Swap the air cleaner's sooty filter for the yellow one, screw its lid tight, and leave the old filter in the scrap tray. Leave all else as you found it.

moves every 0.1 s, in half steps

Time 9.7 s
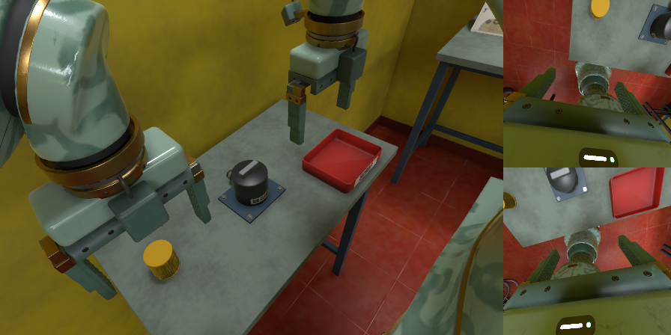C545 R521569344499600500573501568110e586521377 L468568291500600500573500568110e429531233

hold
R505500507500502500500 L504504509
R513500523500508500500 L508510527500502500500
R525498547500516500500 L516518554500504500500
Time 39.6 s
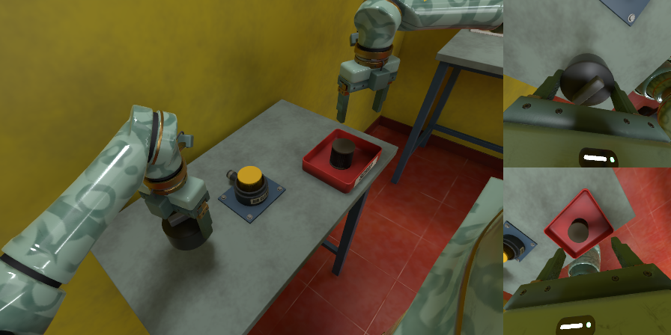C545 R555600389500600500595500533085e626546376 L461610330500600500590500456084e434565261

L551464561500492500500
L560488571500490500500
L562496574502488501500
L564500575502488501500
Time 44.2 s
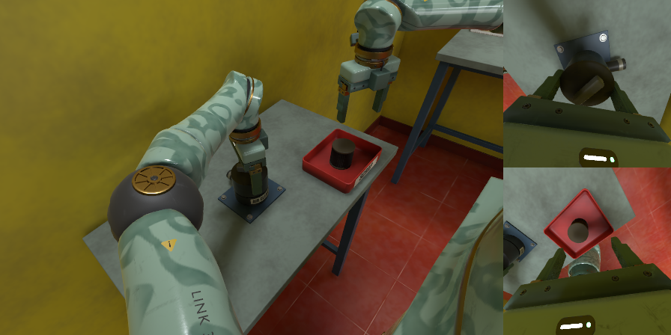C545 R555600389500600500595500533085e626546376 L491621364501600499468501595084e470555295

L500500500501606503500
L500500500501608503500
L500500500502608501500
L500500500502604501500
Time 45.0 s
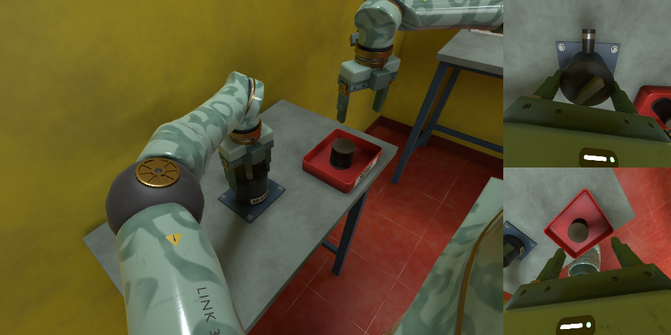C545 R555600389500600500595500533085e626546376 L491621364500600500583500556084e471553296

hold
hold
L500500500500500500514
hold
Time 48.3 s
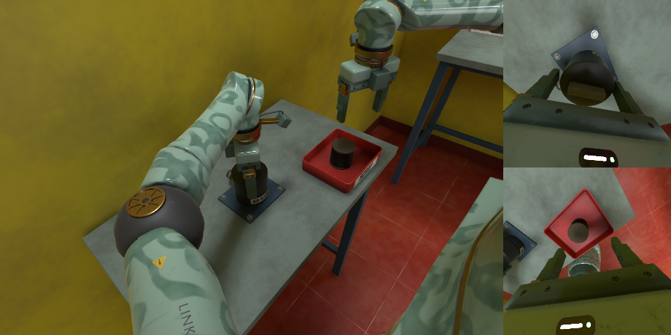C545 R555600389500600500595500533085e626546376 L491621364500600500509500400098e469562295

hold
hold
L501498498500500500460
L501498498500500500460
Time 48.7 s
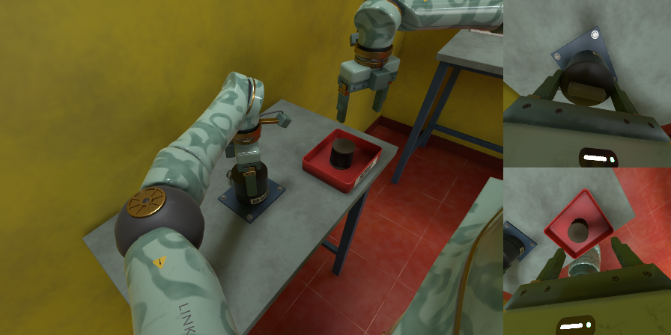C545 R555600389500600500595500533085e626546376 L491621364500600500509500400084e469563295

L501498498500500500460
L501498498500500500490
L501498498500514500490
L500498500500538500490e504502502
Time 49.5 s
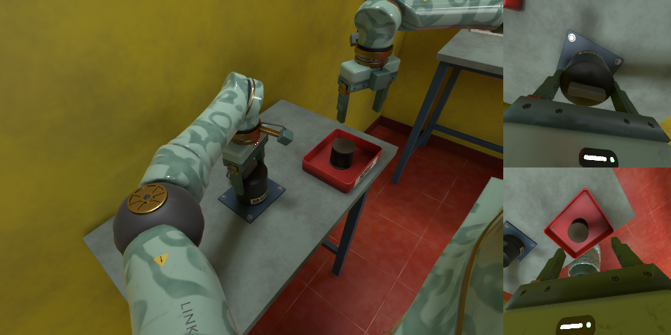C545 R555600389500600500595500533085e626546376 L491621364501600500440501420084e469561295

L500498500499600502500
L500498500499602502500
L500498500499600502500
L500498500499598502500
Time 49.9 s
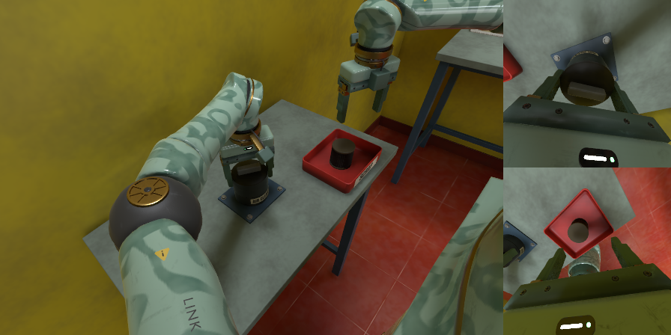C545 R555600389500600500595500533085e626546376 L491621364501600500401501485084e469559295

L500498500499598502500
L500498500499600502500
L500498500499600502500
L500498500501602503500
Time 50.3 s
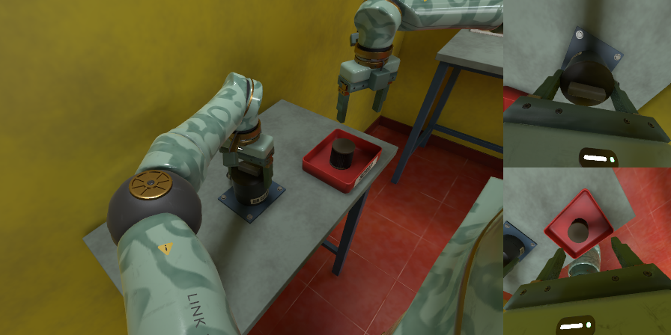C545 R555600389500600500595500533085e626546376 L491621364501600500419501559084e470557295

L500498500501600503500
L500498500501598503500e502498501
L500498500501600503500
L500498500501600503500
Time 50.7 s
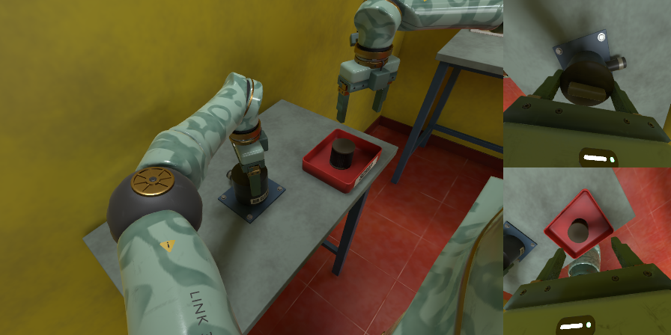C545 R555600389500600500595500533085e626546376 L491622364501600500482501598084e470556295

L500498500501600503500
L500498500502598501500
L500498500502600501500
L500498500502598501500
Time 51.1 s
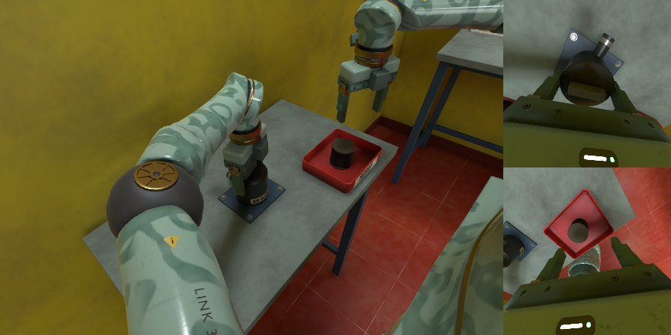C545 R555600389500600500595500533085e626546376 L491622364500600500547500588084e471554295

L500498500502586501500
L500498500500560500500
L500498500500536500500
hold
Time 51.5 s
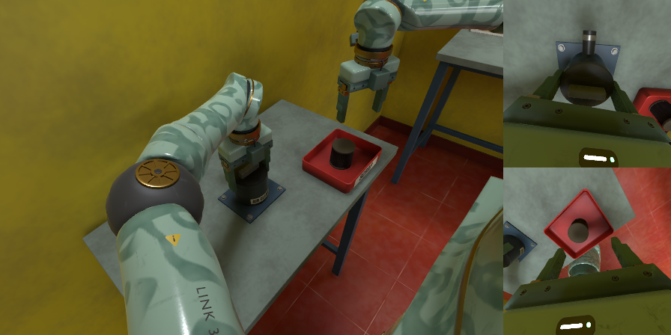C545 R555600389500600500595500533085e626546376 L490622365500600500582500558084e471553296

hold
L502498496
hold
L502498496500508500500
L502498496500514500500
L502498496500518500500
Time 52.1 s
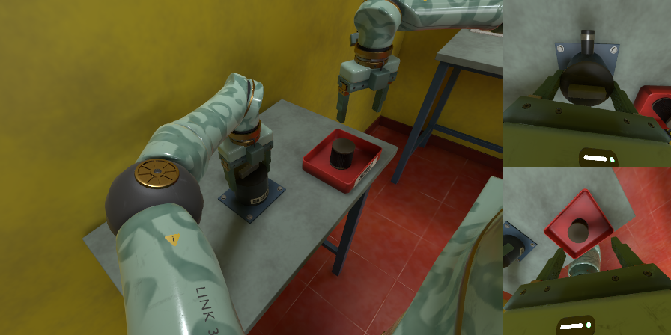C545 R555600389500600500595500533085e626546376 L491622365500600500583500556084e471553295

L501498498500520500500
L500498500500520500500
hold
L501498498
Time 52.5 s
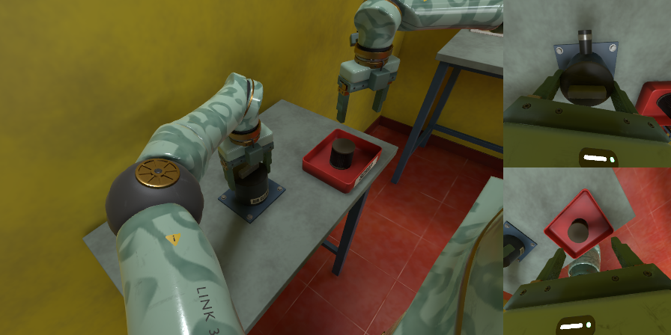C545 R555600389500600500595500533085e626546376 L491622365500600500587500549084e471553296

hold
hold
L501498498500510500526
hold
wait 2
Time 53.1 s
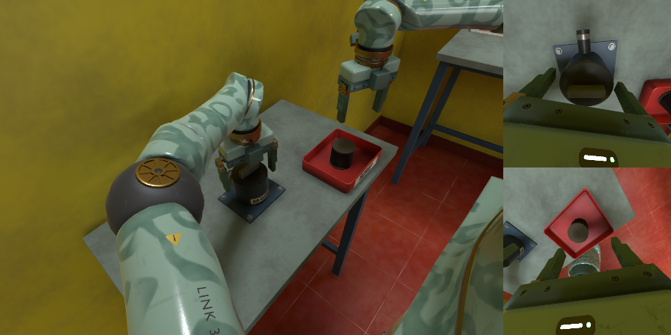C545 R555600389500600500595500533085e626546376 L491622365500600500589500546110e471553296

L499490497
L499474497
L501448498
L499420497
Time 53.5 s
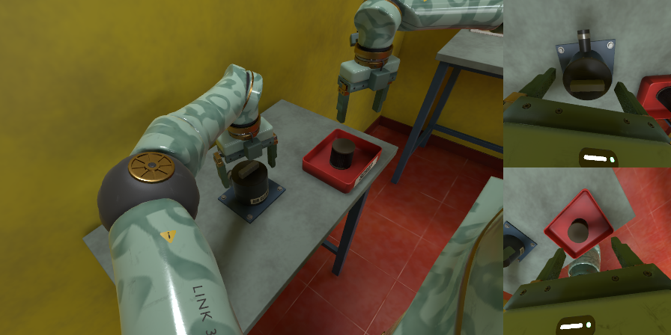C545 R555600389500600500595500533085e626546376 L491616364500600500589500545110e470549295

L491412479
L477424454
L465444434e428460448
L459462421
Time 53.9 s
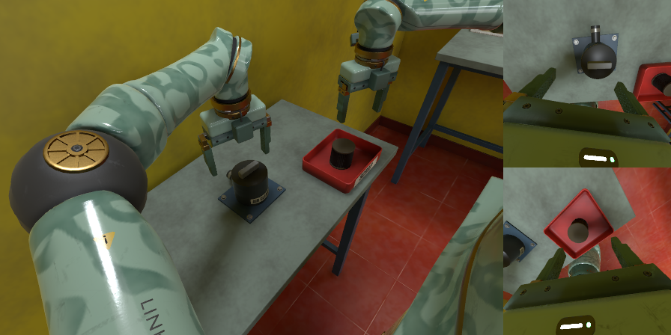C545 R555600389500600500595500533085e626546376 L487600358500600501589500545110e460538287

L462476427
L475484446
L486492467
hold
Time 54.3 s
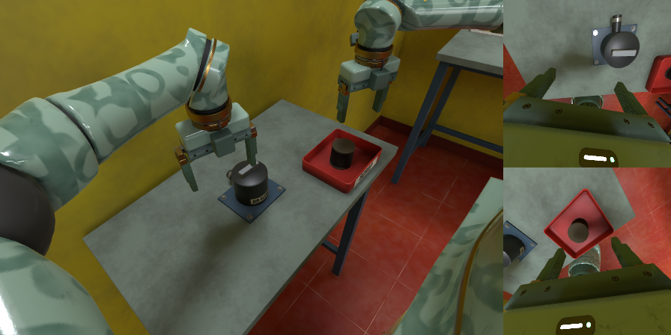C545 R555600389500600500595500533085e626546376 L480595344500600501589500545110e450534277

hold
L501500498
hold
hold
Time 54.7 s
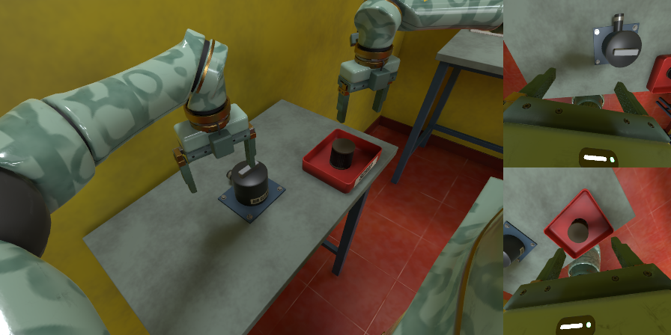C545 R555600389500600500595500533085e626546376 L479595343500600500589500545110e449534277

hold
hold
hold
hold
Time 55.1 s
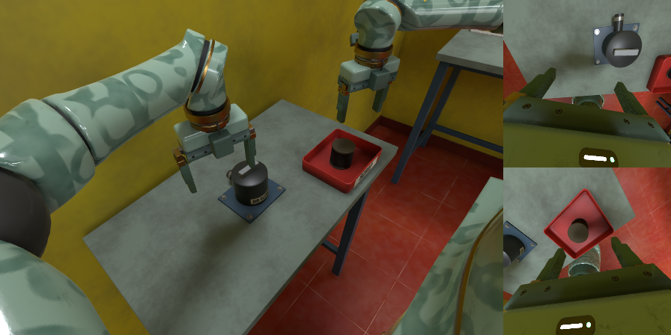C545 R555600389500600500595500533085e626546376 L479595343500600500589500545110e449534277

hold
hold
hold
hold
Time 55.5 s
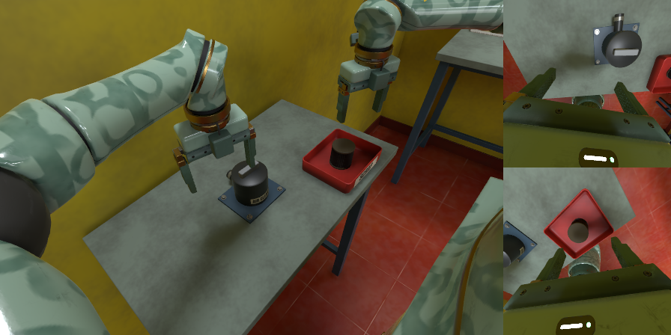C545 R555600389500600500595500533085e626546376 L479595343500600500589500545110e449534277

done
